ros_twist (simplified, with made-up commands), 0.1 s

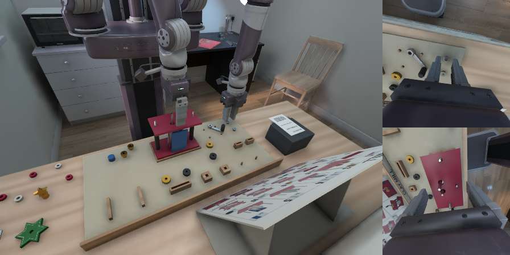R 388 -13 166, 0 0 -100, -100 1 0, 94. L 354 254 44, 0 0 -100, 2 100 0, 28. Base. Camera 815 -184 497, -67 37 -65, 44 90 5

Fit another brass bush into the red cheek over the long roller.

right_twist: {linear: {x: -0.052, y: -0.151, z: 0.113}, angular: {x: 0.00, y: -0.01, z: 0.52}}
right_gripper: {position: 0.094}
left_twist: {linear: {x: 0.000, y: 0.000, z: 0.000}, angular: {x: 0.00, y: 0.00, z: 0.00}}
left_gripper: {position: 0.028}
cmd_vel: {linear: {x: 0.000, y: 0.000}, angular: {z: 0.00}}
